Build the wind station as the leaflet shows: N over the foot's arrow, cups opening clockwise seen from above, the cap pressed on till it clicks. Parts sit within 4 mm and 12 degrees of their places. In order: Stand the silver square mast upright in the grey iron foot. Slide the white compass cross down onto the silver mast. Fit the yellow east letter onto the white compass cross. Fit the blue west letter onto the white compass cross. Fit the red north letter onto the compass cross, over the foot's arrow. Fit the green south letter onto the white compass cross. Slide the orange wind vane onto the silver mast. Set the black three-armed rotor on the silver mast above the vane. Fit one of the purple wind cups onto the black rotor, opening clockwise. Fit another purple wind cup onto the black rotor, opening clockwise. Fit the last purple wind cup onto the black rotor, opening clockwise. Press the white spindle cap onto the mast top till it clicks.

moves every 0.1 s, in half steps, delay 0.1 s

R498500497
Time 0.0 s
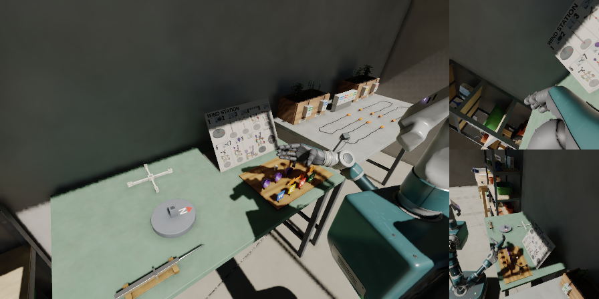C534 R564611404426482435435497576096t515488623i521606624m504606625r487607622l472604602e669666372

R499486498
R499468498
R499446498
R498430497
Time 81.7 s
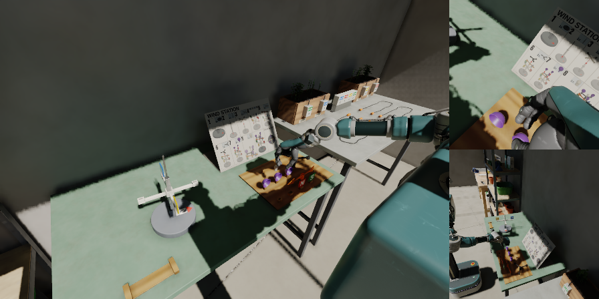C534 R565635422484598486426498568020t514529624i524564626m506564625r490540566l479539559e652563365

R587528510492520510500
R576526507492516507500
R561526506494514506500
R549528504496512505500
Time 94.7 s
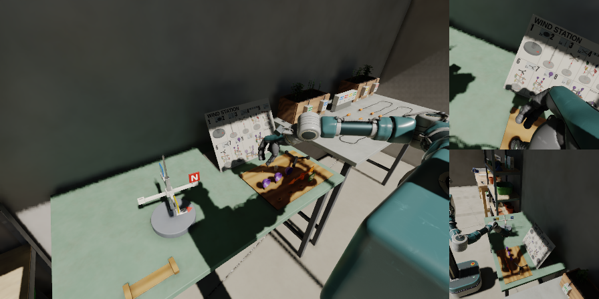C534 R543624415476597490453498588021t515529624i524564625m506565625r490540566l479539560e644568372

R600524529501494495500
R599524528501494497500
R600524529501496497500
R600526529502496496500
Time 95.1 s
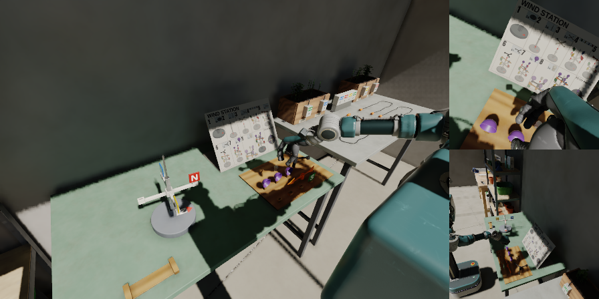C534 R567631423480597490449498586021t515529624i524564625m506565625r490540566l479539560e656558362

R598528529501494495500
R592528527
R586528524501496497500
R577528520503496498500
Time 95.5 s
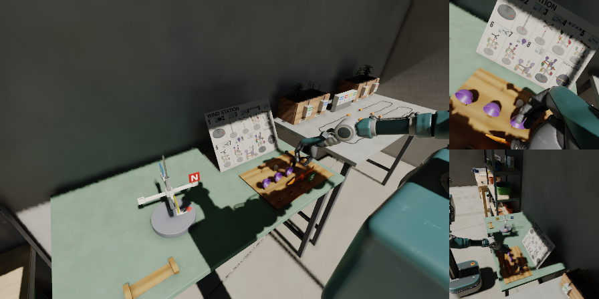C534 R588637430482598490446499584021t515529624i524564625m506565625r490540566l479539560e659555358

R566526517503496498500
R555528514
R543530510501498497500
R526530505
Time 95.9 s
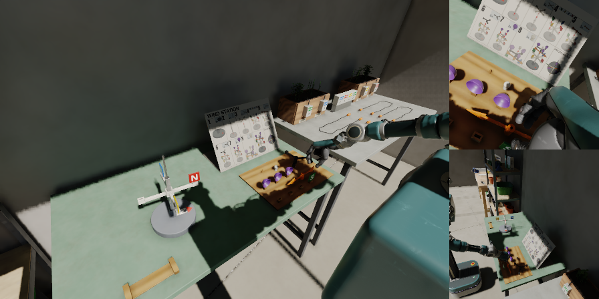C534 R601642434484598491445498583021t515529624i524564625m506565625r490540566l479539560e660554358

R509528499
R500522496
R497510495
hold
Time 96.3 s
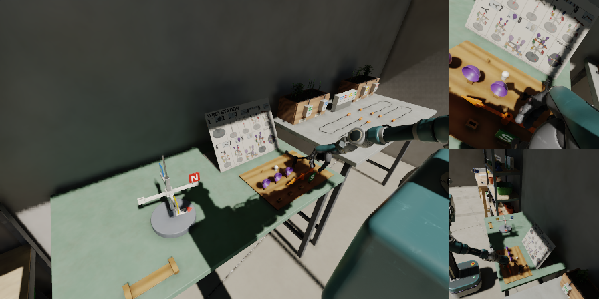C534 R604649435485598491444499583021t515529624i524564625m506565625r490540566l479539560e659557359

hold
hold
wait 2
R495496499
hold
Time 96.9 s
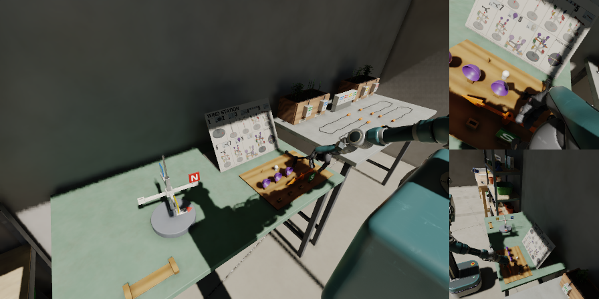C534 R604649435485598491444499583021t515529624i524564625m506565625r490540566l479539560e659557359

hold
hold
R495514496500498500500
R493530495
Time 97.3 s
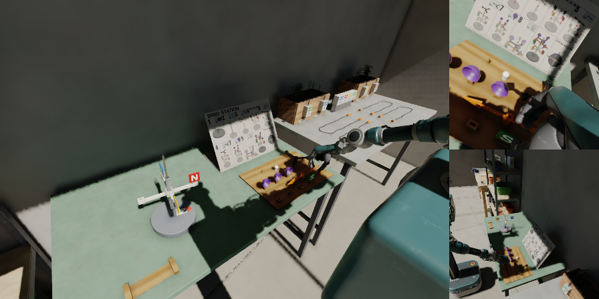C534 R604649435485598491444499583021t515529624i524564625m506565625r490540566l479539560e658557359

R492540493500498500500
R494538494500498500500
R497530495
R495520496
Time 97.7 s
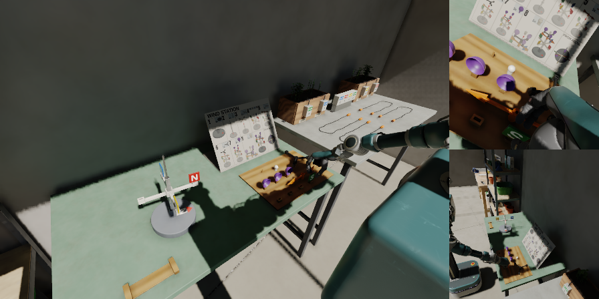C534 R603657435485598490443499582021t515529624i524564625m506565625r490540566l479539560e656561361

R497510495
hold
hold
Rt500503500i500498500m500498500
Rt500505500i500496500m500496500
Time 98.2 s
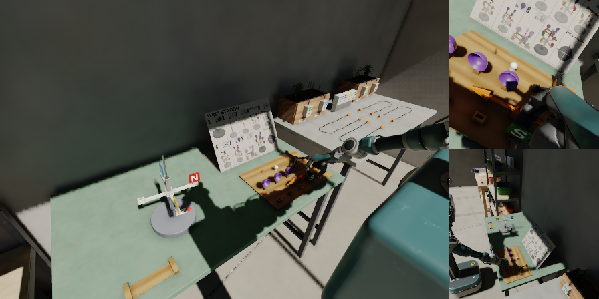C534 R603659434485598490443499582020t515529624i524564625m506565625r490540566l479539560e656563362

Rt500505500m500496500
Rt500505500i500496500m500496500
Rt500504500i500496500m500496500
Rt500504500i500496500m500496500
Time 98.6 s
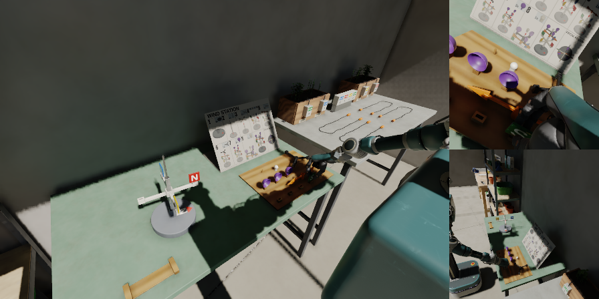C534 R603659434485598490443499582010t515535624i524559625m506560625r490540566l479539560e656563362

Rt500505500i500496500m500495500
Rt500505500i500496500m500495500
Rt500505500i500496500m500495500
Rt500502500i500499500m500499500
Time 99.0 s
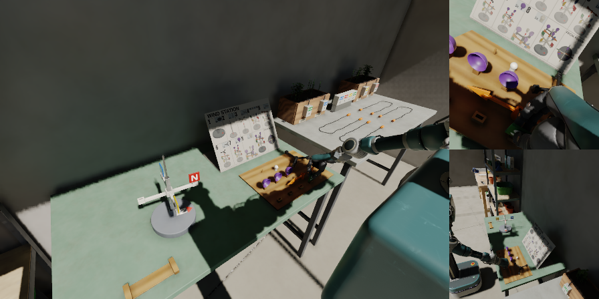C534 R603659434485598491443499582002t515539625i524555626m506555626r490540566l479539560e656563362

Rt500507497i499498499m500497498r500500499l500500499
Rt501513495i499495498m500495497r500500497l500500497
Rt501516493i498493497m499493496l501500497
R497490499t501514494r500500497
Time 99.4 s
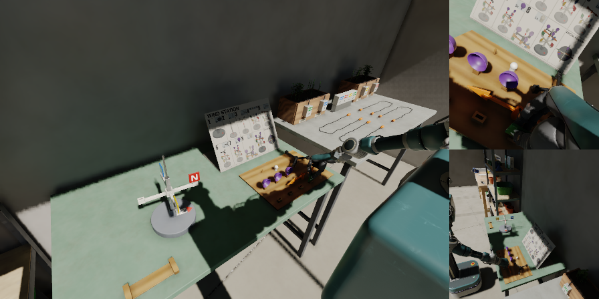C534 R603659434485598490443499582000t515540624i524555625m507555625r490540564l479539558e656563362

R499480498t501514495r500500497l501501497
R498468497m500493497
R498460497r500500497
R499460498r500501497l500500498
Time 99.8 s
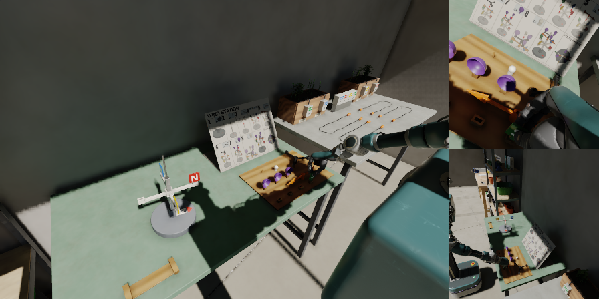C534 R603655434485598491443499582000t515540624i523555625m506554625r490540561l479540555e656561361

R499464498
R499478498r500501497l500501498
hold
R498498497
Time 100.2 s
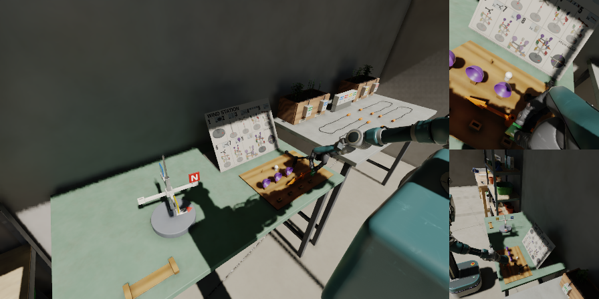C534 R603649434485598491443499582000t515540624i523555625m506554625r490541558l479540552e658558360

Rr500501499l500501499
R498496497
R491484496
R480470498t502514495r500501499
R464460498
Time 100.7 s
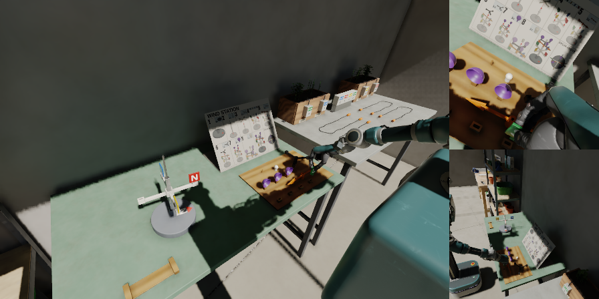C534 R602648434485598490443499582000t515540624i523555625m506554625r490542557l478542551e658557359

R447456496500502500500
R430454495
R418450495
R412448491502502499500
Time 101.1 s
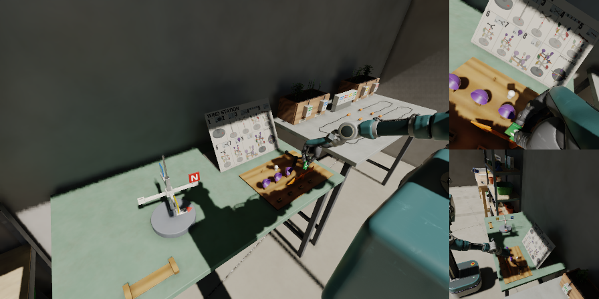C534 R587637434485598490443499582000t515540624i523555625m506554625r490542556l478542551e657557361

R405448488
R403448485501502502500e475514529
R402450483
R402450483500502500500
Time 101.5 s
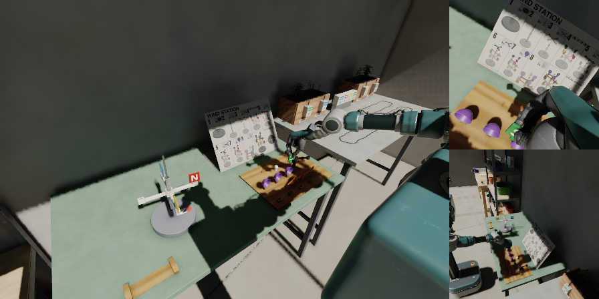C534 R570628432484598491444498583000t515540624i523555625m506554625r490542556l478542551e654560364

R402454479500504500500
R404452478
R403454476
R403454473502502499500
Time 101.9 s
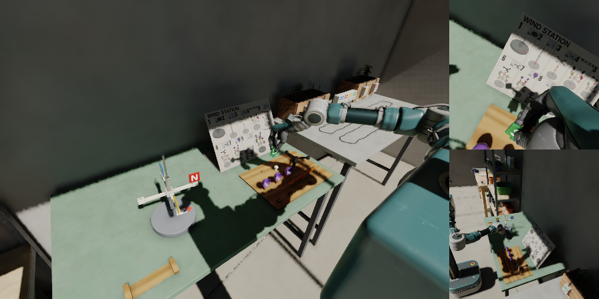C534 R550618428484598491446498584000t515540624i523555625m506554625r490542556l478542551e645564372

R402456471
R401456470501502502500e428510540
R403460469501502502500e423506538
R404462466e421506535
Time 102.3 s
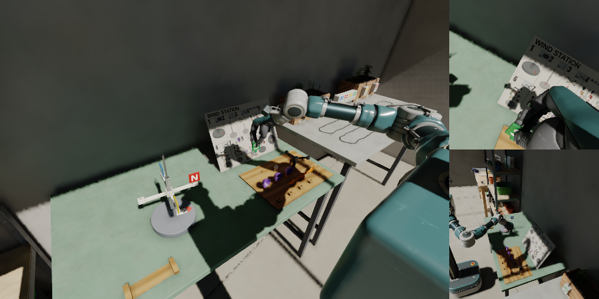C534 R529609422483598492447498585000t515540624i523555625m506554625r490542556l478542551e632568380

R403462464500502500500e412506533
R402462462500504500500e412502528
R403464461
R404466459
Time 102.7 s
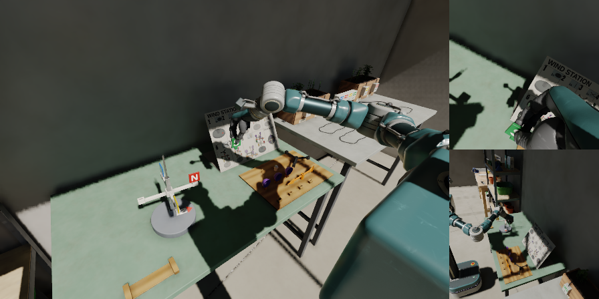C534 R506600414483598492449498586000t515540624i523555625m506554625r490542556l478542551e608568388

R403468457501502502500
R404472454
R406474453503502501500e404486503
R405476451
